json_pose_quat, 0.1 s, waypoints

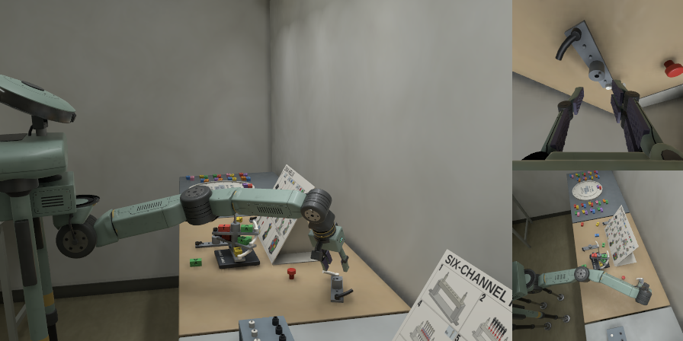R 919 -294 935, 43 30 -85, -56 83 0, 46. Base. Camera 252 -1384 1478, 35 91 -20, 93 -37 -2
{"arm": {"position": [0.919, -0.294, 0.935], "rotation": [0.260, -0.283, 0.920, 0.082], "gripper": 0.046}, "base": [0.000, 0.000, 0.000]}

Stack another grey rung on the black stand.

{"arm": {"position": [0.921, -0.293, 0.933], "rotation": [0.263, -0.281, 0.919, 0.081]}, "base": [0.000, 0.001, 0.000]}
